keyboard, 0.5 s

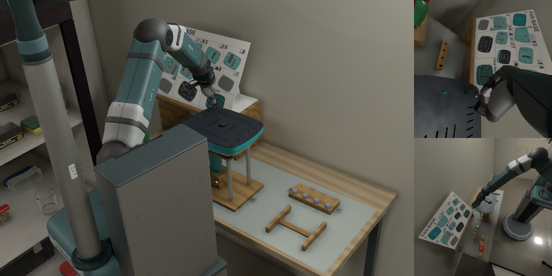R -37 896 1610, 35 94 -5, -14 11 98, 0, tips 18 35 106, 19 54 108, 6 45 63. Base. Camera 1194, -4 54 84, 100 7 0

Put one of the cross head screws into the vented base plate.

> a4 f1 w7 i1
